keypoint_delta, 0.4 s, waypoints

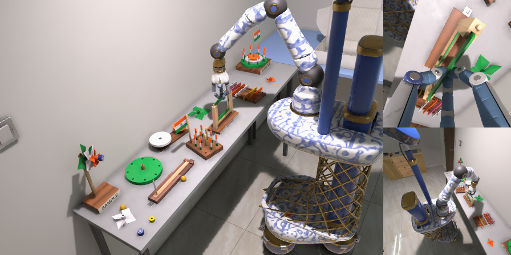R 54 942 1534, 1 100 1, -83 1 56, 0, tips 0 -8 146, 5 4 145, -5 4 146. Base. Camera 1106, -6 59 81, 99 11 0

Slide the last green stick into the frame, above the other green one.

R501542500532501478467501522t500528480i469480468m532479468 B500500500
